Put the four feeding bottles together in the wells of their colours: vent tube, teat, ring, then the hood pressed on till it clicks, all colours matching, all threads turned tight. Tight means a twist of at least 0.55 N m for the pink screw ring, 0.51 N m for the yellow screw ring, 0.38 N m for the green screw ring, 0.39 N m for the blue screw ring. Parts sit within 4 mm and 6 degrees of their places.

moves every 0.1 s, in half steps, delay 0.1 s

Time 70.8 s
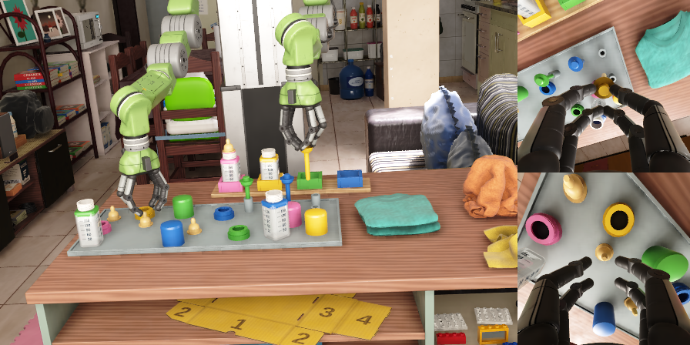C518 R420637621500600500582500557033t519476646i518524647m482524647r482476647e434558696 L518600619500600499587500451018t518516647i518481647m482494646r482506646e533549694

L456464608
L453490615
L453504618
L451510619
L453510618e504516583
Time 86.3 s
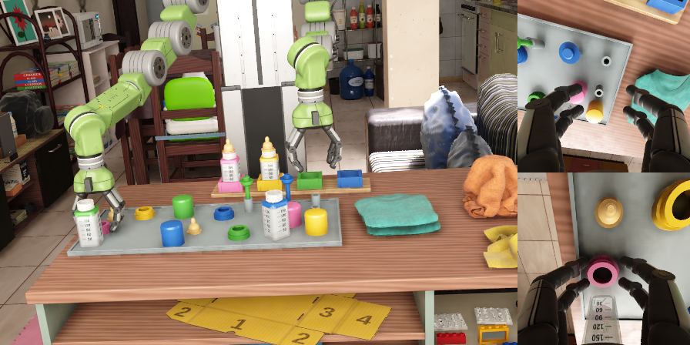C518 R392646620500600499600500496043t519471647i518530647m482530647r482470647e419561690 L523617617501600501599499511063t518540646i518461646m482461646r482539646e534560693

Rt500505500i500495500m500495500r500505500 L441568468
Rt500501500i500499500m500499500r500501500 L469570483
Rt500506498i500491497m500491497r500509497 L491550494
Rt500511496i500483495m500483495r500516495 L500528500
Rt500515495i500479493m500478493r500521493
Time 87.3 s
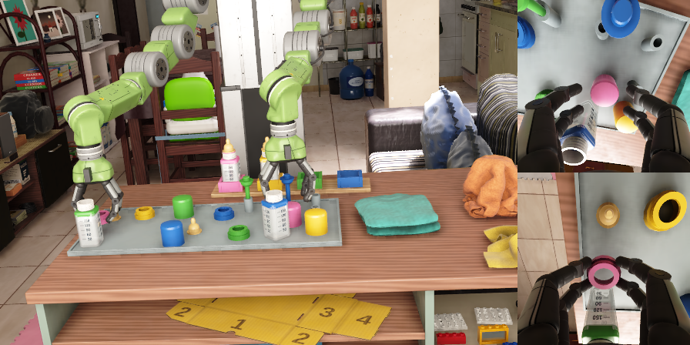C518 R393637620500600499600500499033t519476646i518525646m482525646r482475646e421562693 L508632608500600500599500511063t518540646i518461646m482461646r482539646e526556683

R559390530503434501500
R576416540503414501500
R586442547502398499500
R590468552503392498500
R589484555503390501500
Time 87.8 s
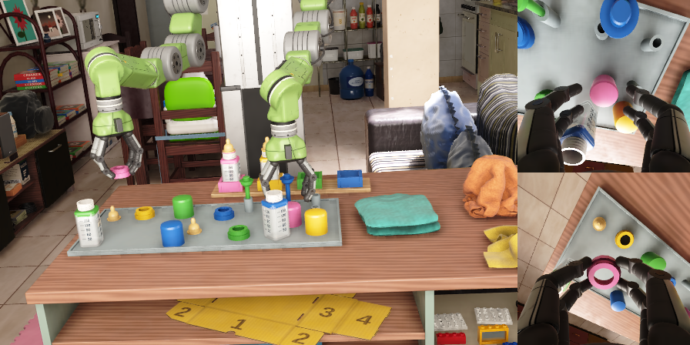C518 R409613628500600498580501560033t519476646i518525646m482525646r482475646e430561703 L508632609500600500599500511063t518540646i518461646m482461646r482539646e527556683

R587492556503390501500
R584494559503392501500
R584494561502392499500
R583496564502390499500e529508553
R580494566503390501500e527526549 Le501500497
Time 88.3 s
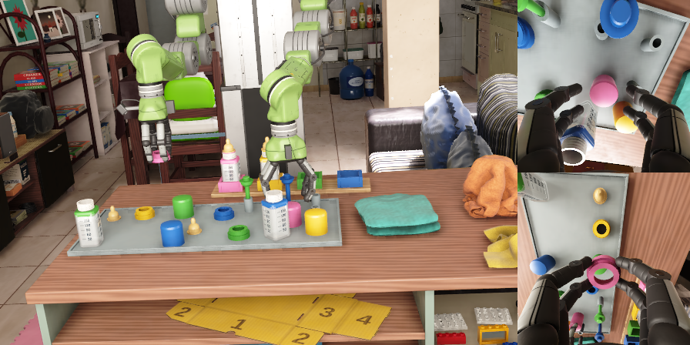C518 R432610643500600499492501600032t519476646i518524646m482525646r482476646e441560720 L508632609500600500599500511063t518540646i518461646m482461646r482539646e527556683

R578494567503390501500
R577494569502390499500
R574494573502390499500
R574496575502392499500
R569496576503392501500
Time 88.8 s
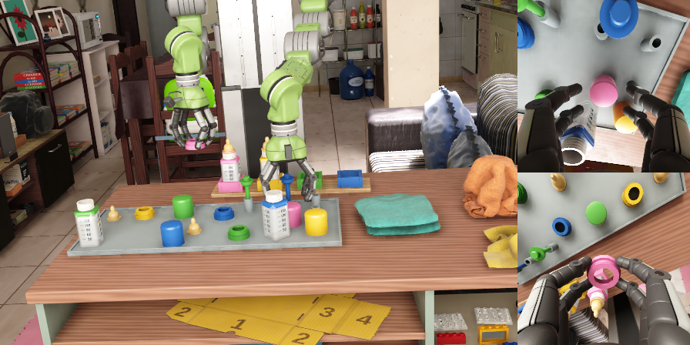C518 R453608661500600499411500545032t519476646i518524646m482524646r482476646e447564736 L508632609500600500599500511063t518540646i518461646m482461646r482539646e527556683

R566498574503394501500
R562498572503402501500
R547502557502424499500
R528506537502450499500
R514506520502474499500
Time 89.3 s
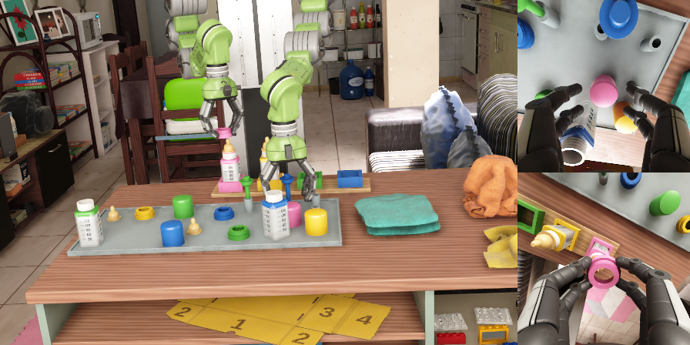C518 R469607679499600499409499459032t519476646i518525646m482524646r482476646e447568749 L508632609500600500599500511063t518540646i518461646m482461646r482539646e527556683

hold
hold
hold
R499498503
hold
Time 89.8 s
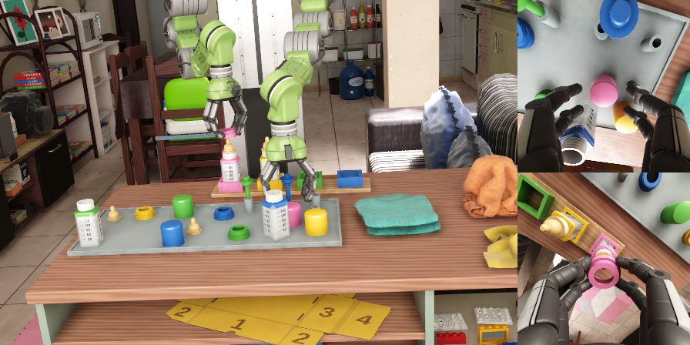C518 R471608681500600500414500449032t519476646i518525646m482524646r482476646e447568750 L508632609500600500599500511063t518540646i518461646m482461646r482539646e527556683

hold
Ri501482494m501482494r501519494
Ri501482494m501482494r501519494
Ri501482494m501482494r501519494
Ri501482494m501482494r501519494
Ri501482494m501482494r501519494
Rt498512496i501482494m501482494r501519494
Ri502482494m502482494r502519494
Ri502482494m502483494r502519494
R500500500i502482494m502482494r502519494
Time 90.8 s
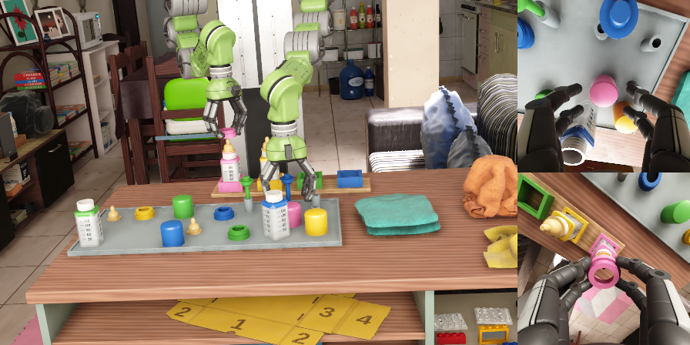C518 R471608681500600500414500449032t519476646i518525646m482524646r482476646e447568751 L508632609500600500599500511063t518540646i518461646m482461646r482539646e527556683

Ri502482494m502482494r502519494
R499500503i502482494m502482494r502519494
Ri502482494m502482494r502519494
Ri502482494m502482494r502519494
R501506502i502482494m502482494r502519494
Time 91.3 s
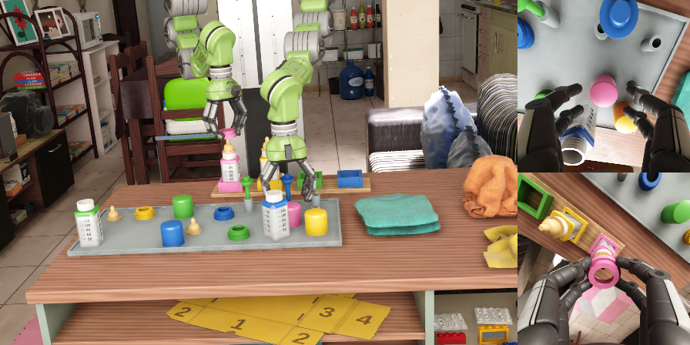C518 R471608681500600500414500449032t519476646i518525646m482524646r482475646e447569751 L508632609500600500599500511063t518540646i518461646m482461646r482539646e527556683

R502530503i502482494m502482494r502519494
R501548504i502482494m502482494r502519494
R501548504i502482494m502483494r502519494
R501538502500500500500i502482494m502483494r502519494
R501528502i502482494m502483494r502519494
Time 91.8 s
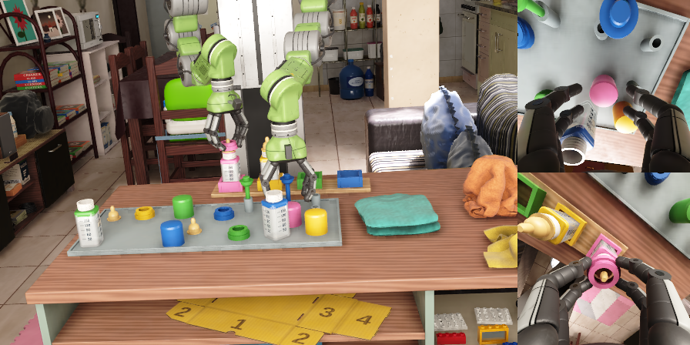C518 R471618681500600500414500449032t519476646i518525646m482524646r482475646e447574751 L508632609500600500599500511063t518540646i518461646m482461646r482539646e527556683

R499520503500506500500i502482494m502483494r502519493e499502503
R501510504500528500500i502482495m502483495r502519494e499496503
R501504504500554500500i502482495m502483495r502519494e500498500
R501504504500580500500i502482495m502483495r502519494
R499504503500600500500i502481495m502483495r502519494
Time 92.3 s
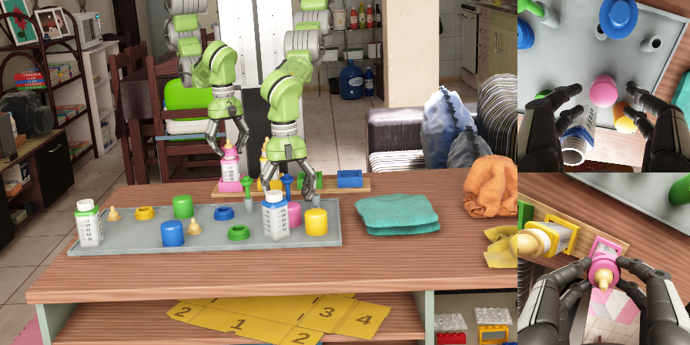C518 R471621681500600500403500475033t519476646i518525646m482524646r482475646e447575752 L508632609500600500599500511063t518540646i518461646m482461646r482539646e526556683

R499504503500610500500i502481495m502483495r502519494
R501504504500612500500i502481495m502483495r502519494
R501506504500610500500i502481494m502483494r502519494
R499504503502610499500i502481494m502483494r502519494e502512496
R499504503502612499500i502481494m502483494r502519493e501500497 Le500504500
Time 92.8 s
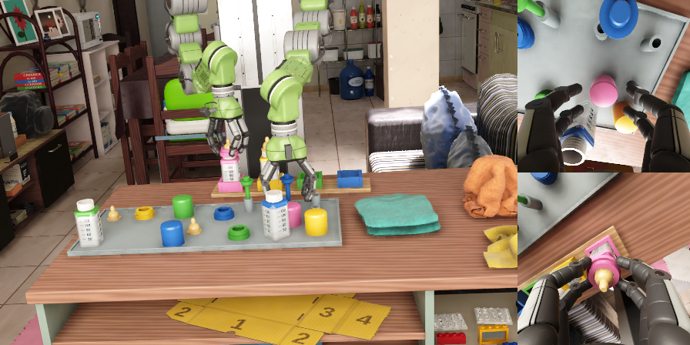C518 R471621681500600500427500568033t519476646i518525646m482524646r482475646e447580751 L508632609500600500599500511063t518540646i518461646m482461646r482539646e526556683

R501506504500612500500i502482495m502483495r502519494e500498500
R501504504500610500500i502482495m502483495r502519494
R501504504502610499500i502482495m502483495r502519494e501508497
R501506502502610499500i502482495m502483495r502519494e501504497
R499506503500610500500i502482495m502483495r502519494e502502499
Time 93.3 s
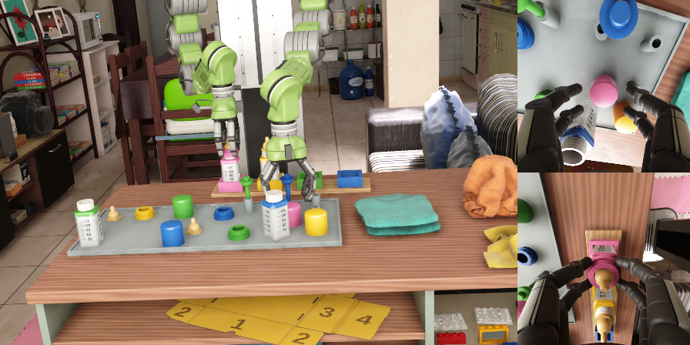C518 R471621681501600500520500598033t519476646i518525646m482524646r482475646e447581751 L508632609500600500599500511063t518540646i518461646m482461646r482539646e527556683

R501504504500612500500i502482495m502483495r502519494
R499506503500612500500i502482495m502483495r502519494e502506499
R501506502502610499500i502482495m502483495r502519494e500500500
R499506503502610499500i502482495m502483495r502519494e500500500
R499506503500610500500i502482495m502483495r502519494e502506499
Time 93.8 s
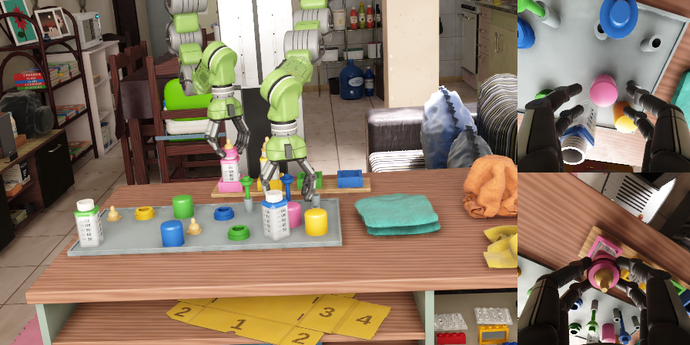C518 R471621681501600499594500534033t519476646i518525646m482524646r482475646e447581751 L508632609500600500599500511063t518540646i518461646m482461646r482539646e526556683

R499506503501612502500i502482495m502483495r502519494e502504499
R499506503501612502500i502482495m502483495r502519494e502502499
R499506503500610500500i502482495m502483495r502519494e500502500
R499506503500610500500i502482495m502483495r502519494e500506500
R499506503500612500500t499513496i502482495m502483495r502519494e502504499
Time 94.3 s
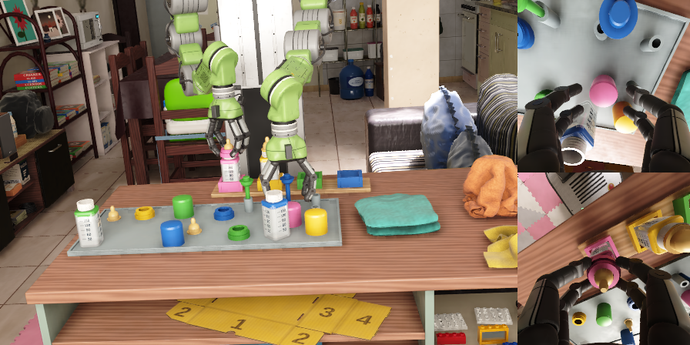C518 R471621681500600499578500437032t519476646i518525646m482524646r482475646e447581751 L508632609500600500599500511063t518540646i518461646m482461646r482539646e527556683

R499506503500612500500i502482495m502483495r502519494e500502500
R499506503500608500500i502482495m502483495r502519494e500502500
R499506503502604499500i502482495m502483495r502519494
R499506503502596499500i502482495m502483495r502519494e501512497
R499506503500576500500i502482495m502483495r502519494
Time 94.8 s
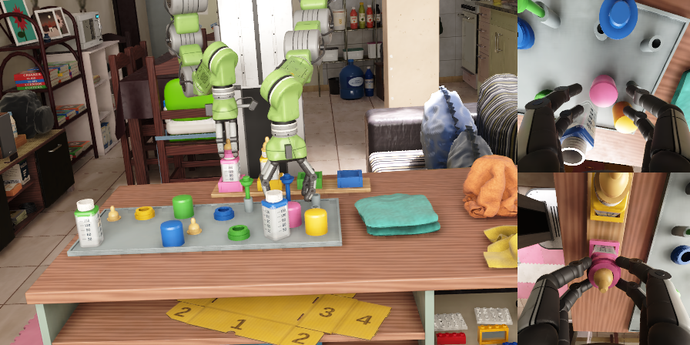C518 R471621681500600500490500400032t519476646i518525646m482524646r482475646e447582750 L508632609500600500599500511063t518540646i518461646m482461646r482539646e527556683

R501506504501552502500i502482495m502483495r502519494
R501504504501526502500i502482495m502483495r502519494
Ri502481495m502483495r502519494
Ri502481495m502483495r502519494
Ri502481495m502483495r502519494
R501498502500500500500i502481494m502483494r502519493
Ri502481494m502482494r502519494
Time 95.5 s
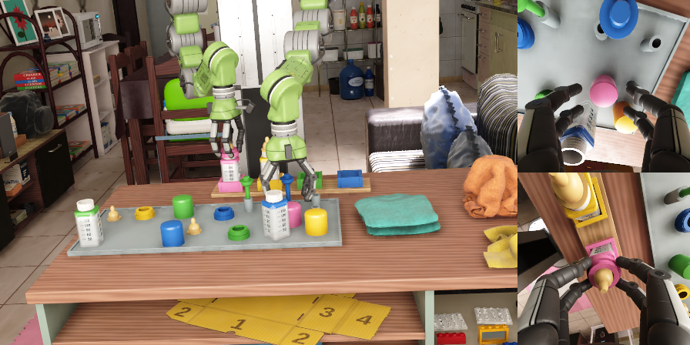C518 R471621681499600500460500408032t519477646i518525646m482524646r482475646e447584750 L508632609500600500599500511063t518540646i518461646m482461646r482539646e526556683

Ri503481494m503482494r502519494
R499500503i503481494m503482495r503519494
Rt499509497i502486496m502487496r502514496
R499504503t500503499i501495499m501495499r501505499
R499506503t500499500i500501500m500501500r500499500
Rt500499500i500501500r500499500
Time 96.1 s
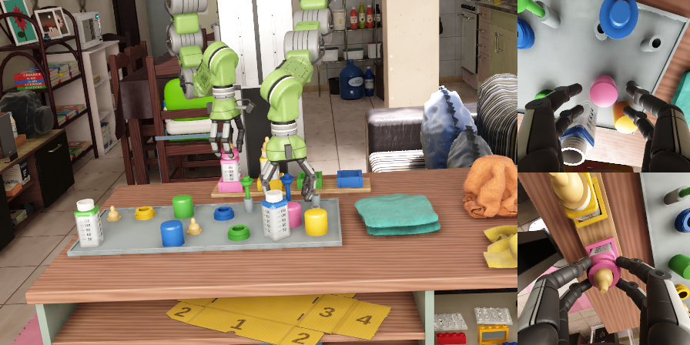C518 R471621681499600500460500408034t519476646i518526646m482525646r482475646e447584750 L508632609500600500599500511063t518540646i518461646m482461646r482539646e527556683

R499506503500494500500t500498500i500502500m500502500r500499500
R499504503500476500500t500498500i500502500m500503500r500498500
R499504503502452499500t499493500i500506500m500507500r500494500
R499504503502426499500t499490500i500509500m500510500r500491500
R499502503500404500500t499491501i500507501m500510501r500493501
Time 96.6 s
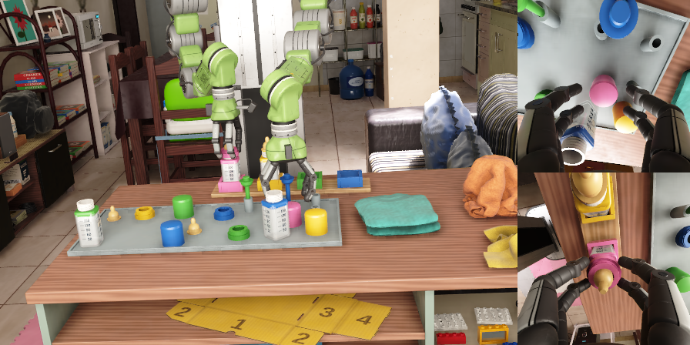C518 R471622681500600500484500401043t519471646i518530646m482529646r482470646e447583751 L508632609500600500599500511063t518540646i518461646m482461646r482539646e527556683

R501498502498394501500t500497501i500503501m500504501r500497501
R501498502500394500500
R501498502500394500500i500499500m500498500r500501500e498474504 Le501500497
R501498502500394500500
R499500503500394500500
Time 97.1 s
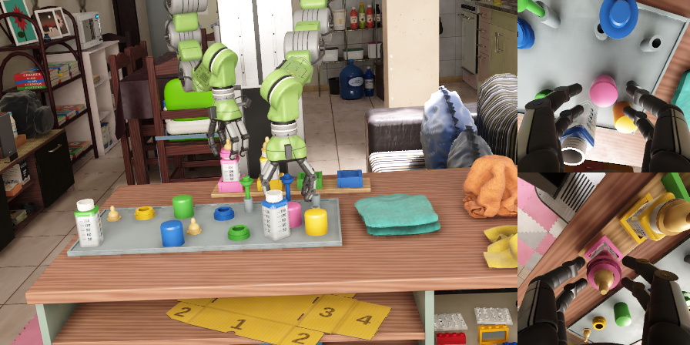C518 R471622681500600500573500432053t519466647i518535647m482535647r482466647e447578752 L508632609500600500599500511063t518540646i518461646m482461646r482539646e527556683

R499500503500394500500
R501498502500394500500
R501500502500394500500
R499500503499394498500e500498500
R499498503499394498500
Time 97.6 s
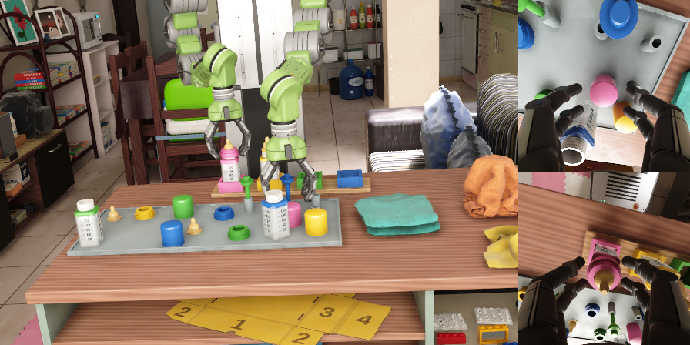C518 R471622681500600500597500525053t519466647i518534647m482534647r482466647e446573753 L508632609500600500599500511063t518540646i518461646m482461646r482539646e527556683

R501498502500394500500e501500497
R501498502498394501500e502502496 Le501492497
R499500503500392500500e501504497
R499498503500392500500
R501500502500394500500e502500496
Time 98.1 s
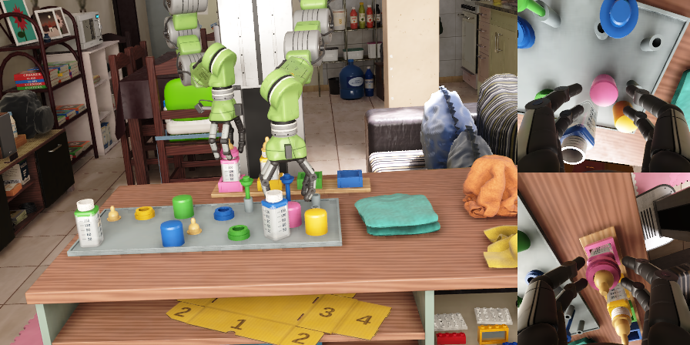C518 R471622681501600501531499595053t519466647i518534647m482534647r482466647e446574753 L508632609500600500599500511063t518540646i518461646m482461646r482539646e527556683

R501500502500394500500e502504496
R501498502500394500500e501504497
R500498500498394501500
R499500503499394498500e501502497 Le501496497
R499498503500392500500
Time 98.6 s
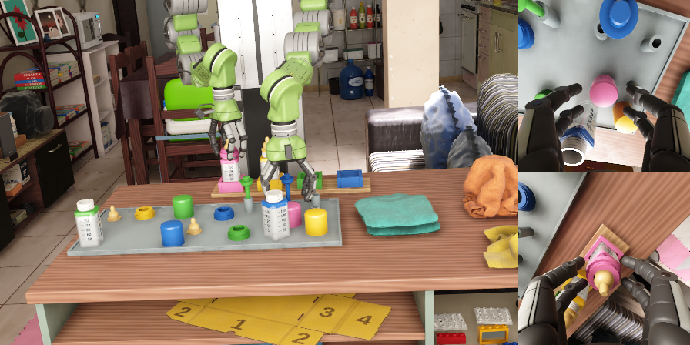C518 R471622681500600501437500578053t519466647i518534647m482534647r482466647e446573753 L508632609500600500599500511063t518540646i518461646m482461646r482539646e527557683

R499498503500392500500
R501498502500394500500
R501500502499394498500
R501500502500398500500
R499498503500420500500
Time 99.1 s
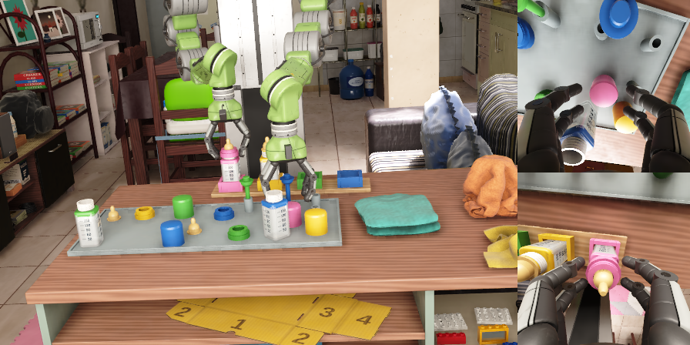C518 R471622681500600501401500489053t519466647i518534647m482534647r482466647e446570753 L508632609500600500599500511063t518540646i518461646m482461646r482539646e527557683

R499498503500442500500
R501498502500452500500
R501500502500458500500
R501500502499474498500
hold
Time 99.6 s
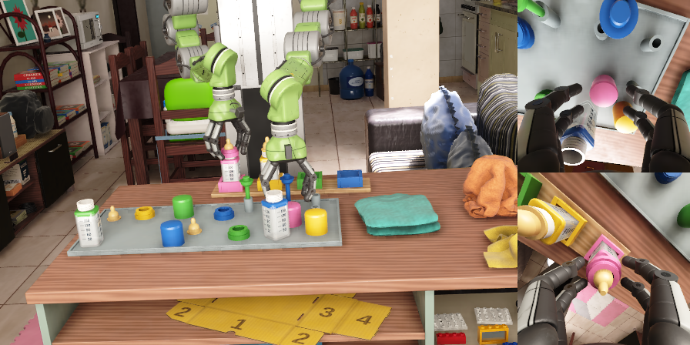C518 R471622681500600501418500442053t519466647i518534647m482534647r482466647e446568753 L508632609500600500599500511063t518540646i518461646m482461646r482539646e527557683

hold
Rt500504500i500497500m500497500r500503500e502508496
R499498503500502500500t500509500i500491500m500492500r500509500
Rt500513500i500488500m500488500r500512500
Rt500502500i500495500m500495500r500505500
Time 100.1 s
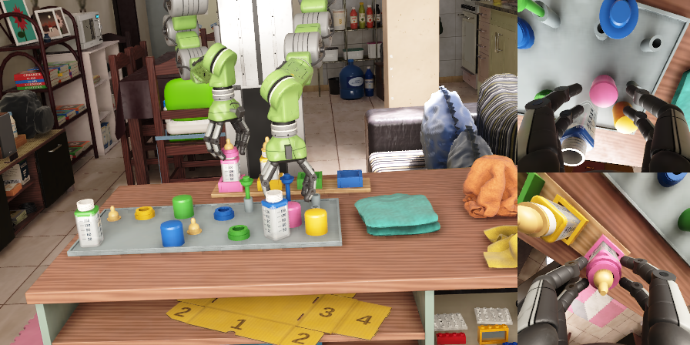C518 R471622681500600500419500442042t519472647i518530647m482530647r482471647e446569754 L508632609500600500599500511063t518540646i518461646m482461646r482539646e527557683

Rt500507498i500491498m500491498r500509498
R501500502500504500500t500514494i500480493m500482493r500519493
R501502502500524500500t500517494i500479492m500480493r500521492
R499506503500548500500t500515495i500479493r500520493
R499508503500574500500
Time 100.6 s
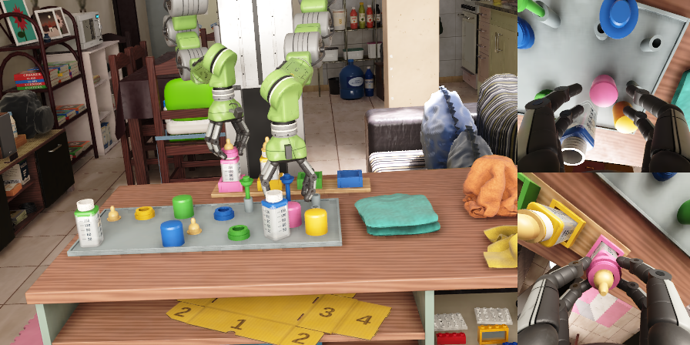C518 R471623681500600500412500452033t519476646i518525646m482524646r482476646e446570753 L508632609500600500599500511063t518540646i518461646m482461646r482539646e527557683

R499514503501596502500i500479493m500480493r500520493
R499516503501606502500t499517494i500476491m500477492r500523491
R499518503501608502500t499519493i500473490m500475491r500526490
R499520503500608500500i500472489m500473490r500527490
R498518504502606499500t500519493r500527490
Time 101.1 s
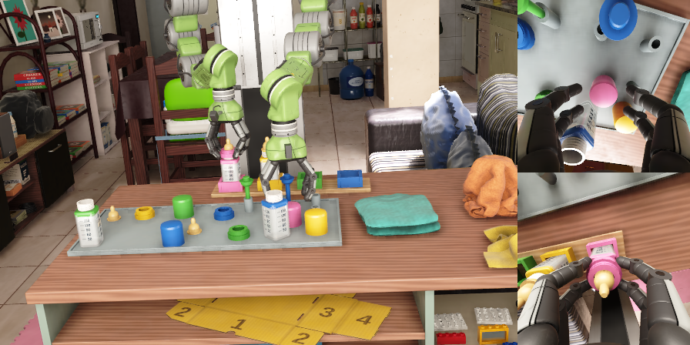C518 R471623681500600500408500540033t519477646i518525646m482524645r482476645e446575753 L508632609500600500599500511063t518540646i518461646m482461646r482539646e527557683

R498518504503608501500
R499518503503604501500
R498518504503580501500
R498518504502556499500
R498518504500544500500
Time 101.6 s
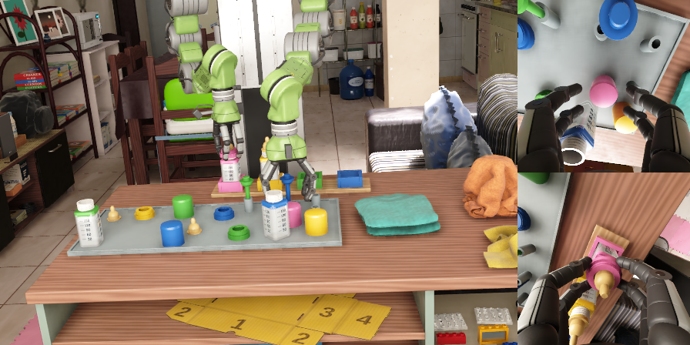C518 R471623681501600500470500595032t519477646i518525645m482524645r482476645e447580751 L508632609500600500599500511063t518540646i518461646m482461646r482539646e527557683

R498518504501542502500
R498518504503540501500
R498518504503540501500
R498518504503542501500
R498518504502542499500
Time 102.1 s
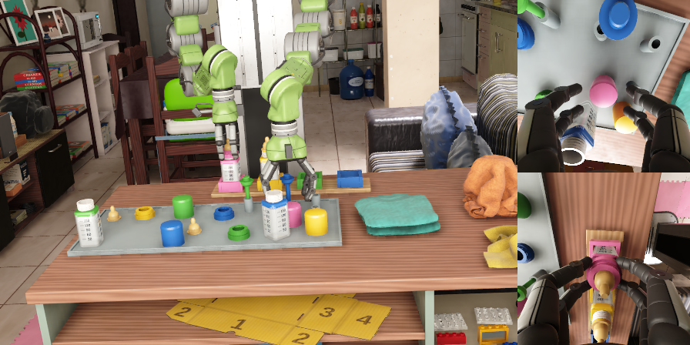C518 R471623681501600500509500600032t519477646i518525645m482524645r482476645e447582751 L508632609500600500599500511063t518540646i518461646m482461646r482539646e527557683

R498518504500540500500
R499518506501540502500
R499518506503542501500
R498518504503542501500
R498518504503542501500
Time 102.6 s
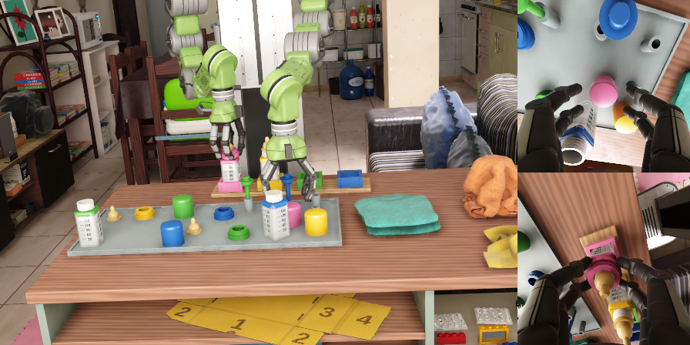C518 R471623681501600499545500589032t519477646i518525645m482524645r482476645e447584751 L508632609500600500599500511063t518540646i518461646m482461646r482539646e527557683

R499518506502540499500
R499518506500540500500e497504507
R499518506501542502500e499500506
R499518506503542501500e499506503
R499518506503540501500e500512500
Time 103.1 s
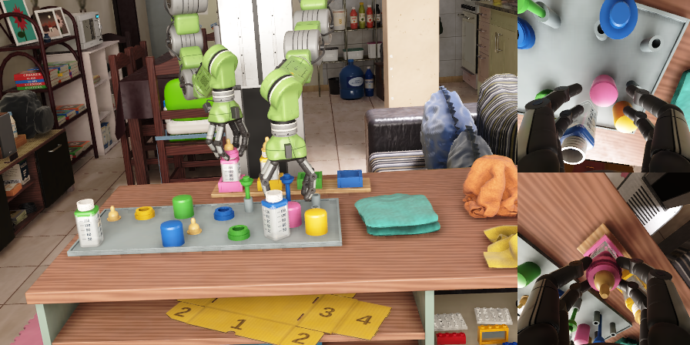C518 R471623681500600499576501566032t519477646i518525645m482524645r482476645e447584751 L508632609500600500599500511063t518540646i518461646m482461646r482539646e526556683

R499518503503540501500e499508503
R499518506502542499500e498506504
R499518506502542499500
R501518504503542501500
R501518504501542502500e499508503
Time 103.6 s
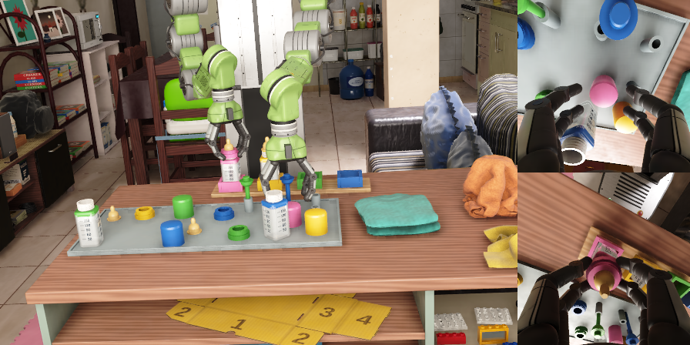C518 R471624681501600499595500533032t519477646i518525645m482524645r482476645e447585751 L508632609500600500599500511063t518540646i518461646m482461646r482539646e526556683

R501518504500540500500e499506506
R501518504502540499500
R499518506503542501500
R501518504503542501500e499504503 Le500502500
R501518504502542499500e498506504
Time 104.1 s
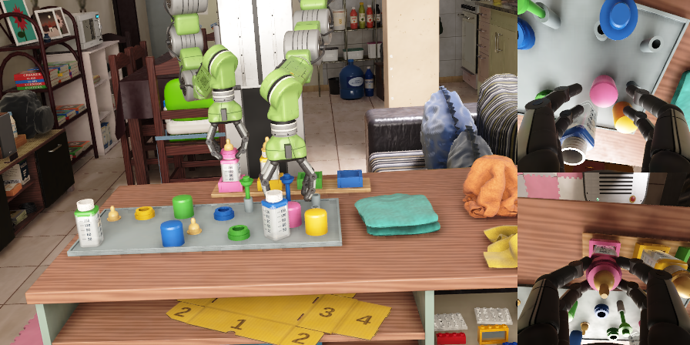C518 R471624681500600499600500496032t519476646i518525645m482524645r482476645e447585750 L508632609500600500599500511063t518540646i518461646m482461646r482539646e526556683

R499518506502544499500e499512503
R501518504503544501500e499512503
R500500500500498500500
hold
hold
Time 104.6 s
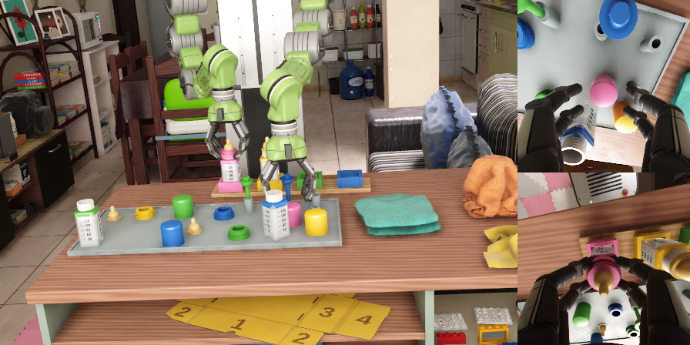C518 R471623681500600499598500480033t519476646i518525645m482524645r482476646e447585751 L508632609500600500599500511063t518540646i518461646m482461646r482539646e527557683

hold
hold
R501498502500500500500
hold
hold
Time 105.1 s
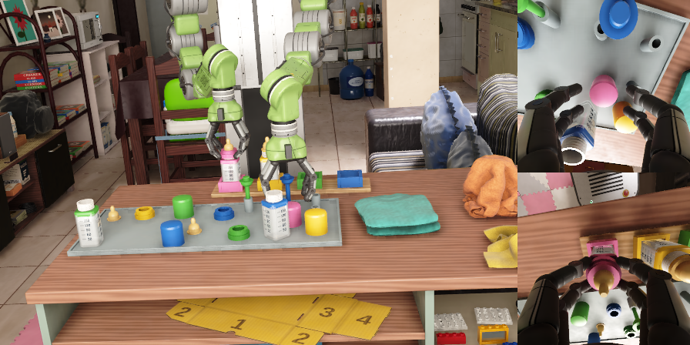C518 R471623681500600499598500479033t519476646i518525645m482524645r482476646e447584751 L508632609500600500599500511063t518540646i518461646m482461646r482539646e527557683

hold
hold
R501502502t499510497i500485496m500486496r500515496 L501514504t500495500i500505500m500505500r500495500
Rt500499500i500499500m500499500r500501500 L499528503
Ri500501500m500501500r500499500e498496501 L501532502t500495500i500505500m500505500r500495500
Rt500499500i500501500m500501500r500499500 L501526502t500495500i500505500m500505500r500495500
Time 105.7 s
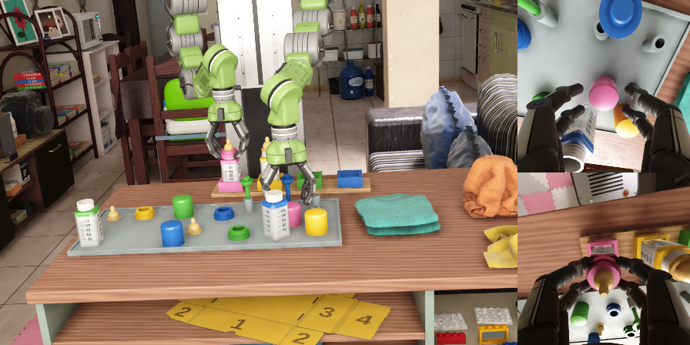C518 R471623681500600499598500479034t519475646i518525646m482524646r482475646e447584751 L508635609500600500599500511057t518536646i518464646m482464647r482536647e526557682

R501498502500498500500t500499500i500502500m500502500r500499500 L502518503t500495500i500505500m500505500r500495500
R500492500t500498500i500502500m500502500r500498500 L499510503t500495500i500505500m500505500r500495500
R501474497500494500500t500491500i500510500m500510500r500491500e501476494 L499504503t500495500i500505500m500505500r500495500e499498496
R499454488500484500500t499486500i500514500m500514500r500486500 Lt500495500i500505500m500505500r500495500
R494448463500456500500t499489500i500511500m500512500r500489500 Lt500495500i500505500m500505500r500495500
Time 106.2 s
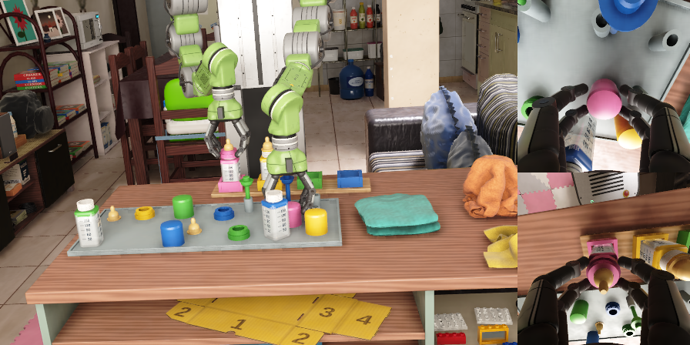C518 R471621680500600499598500482043t519471646i518529646m482528646r482471646e447581751 L508640609500600500599500511043t518529647i518470647m482470647r482530647e526557681

R491452434500424500500 Lt500495500i500505500m500505500r500495500
R485470418498406501500 Lt500499500i500505500m500500499r500495500
R477490414498400501500i500500501m500501501 Lt500497499i500504499m500505499r500496499
R468502415498398501500t500500501 Lt500492497i500512496m500513496r500489496
R460504418498398501500 L501494504t500487496i500519494m500520494r500482494
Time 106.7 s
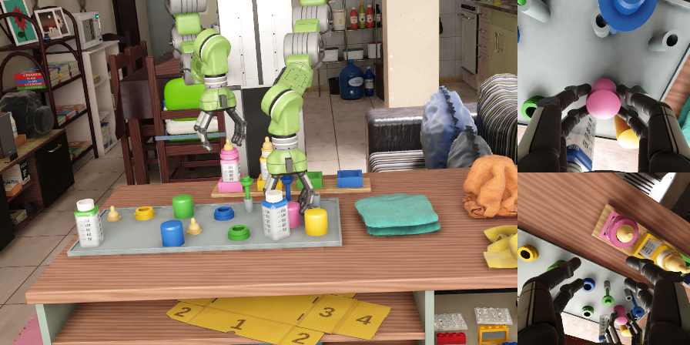C518 R467612663501600500588500548064t518460646i518540646m482540646r482460646e450570735 L508640609500600500599500511035t518525647i518474647m482473646r482526647e526557681

R450504425498398501500 L501476504t500486495i500520493m500521493r500480493
R440504434497396499500 L500452507t500487496
R431504446497396499500 L496420515i500517494m500518494
R422506457497398499500 L488398525
R415506469498398501500 L480392541500500500500
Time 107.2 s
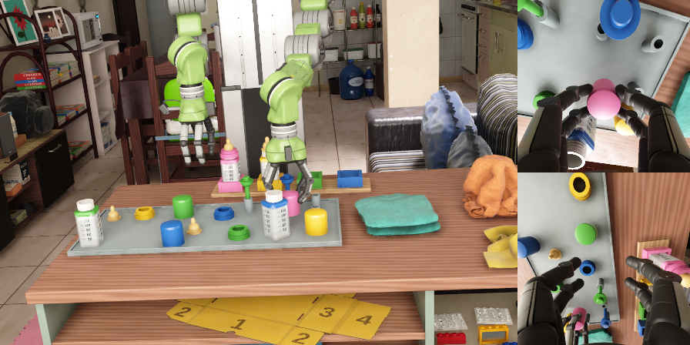C518 R453613643501600501511499599064t518460647i518540647m482540647r482460646e447562719 L508630609500600500599500511030t519523646i518477646m482476646r482524646e527559685

R410508479497398502500 L471400557
R408514490496398501500 L462420575
R410526499498398501500 L453440591
R412550507498402501500 L447464602
R420572511498412501500 L443480605
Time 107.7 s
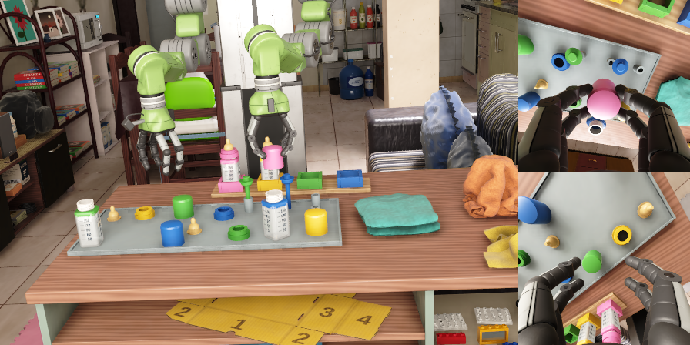C518 R428617638500600501425500566064t518460647i518540647m482540647r482460646e439558714 L499607626500600498599500511030t519523646i518477646m482476646r482524646e525559699

R445588511498436501500 L445486606
R468592507498460501500 L445486606
R486572505498480501500 L445486606
R498542504 L445488606
R502518503 L443488607e497500556
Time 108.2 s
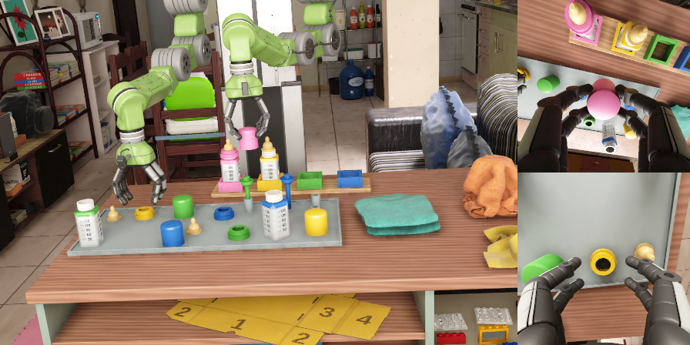C518 R415638640501600501402500520064t518460647i518540647m482540647r482460646e434564714 L484602654500600499599500511030t519523646i518477646m482476646r482524646e523560719

L445492606e495510549
L455506590e498514540
R503498501 L466520567
L480528538
L495530513
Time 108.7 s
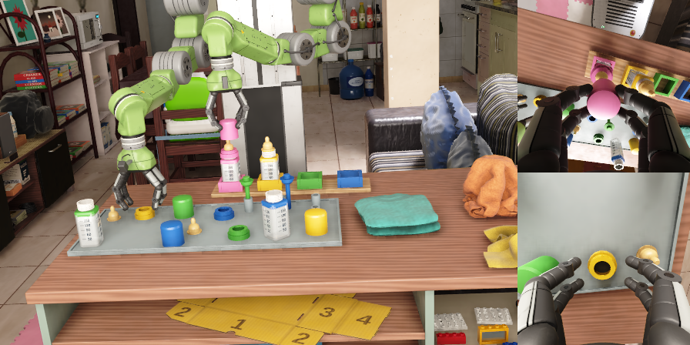C518 R415641640500600500402500519064t518460647i518540647m482540647r482460646e434566714 L471602679500600499599500511030t519523646i518477646m482476646r482524646e523562732

L501518502
hold
hold
hold
hold
